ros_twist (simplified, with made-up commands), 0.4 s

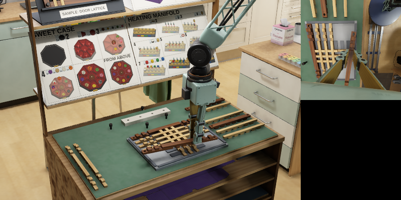R 514 476 89, 0 2 -100, -99 15 0, 19. Base. Camera -620 1306 950, 78 -44 -45, -49 -87 0

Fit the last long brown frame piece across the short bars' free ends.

twist: {linear: {x: -0.015, y: -0.079, z: -0.032}, angular: {x: 0.01, y: 0.00, z: 0.32}}
gripper: {position: 0.000}
cmd_vel: {linear: {x: 0.000, y: 0.000}, angular: {z: 0.000}}
